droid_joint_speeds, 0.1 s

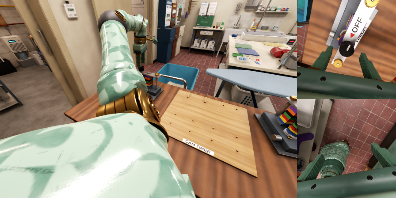R joints 115 60 -95 114 -118 116 -165, 444 -281 175, 0 0 -100, 0 -100 0, 110. L joints 35 120 -65 51 -78 100 -121, 133 797 208, -1 1 -100, -43 -90 0, 63. Torso joints 287. Base. Head 83 38. Camera 97 86 475, 9 78 -62, 99 -12 0

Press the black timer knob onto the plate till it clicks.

[0.00, 0.00, 0.00, 0.01, 0.00, 0.00, 0.01, 0.00, -0.36, 0.05, 0.23, -0.45, 0.01, 0.49, -0.47, 0.32, 0.000, 0.000, 0.000, 0.00, 0.00, 0.00]
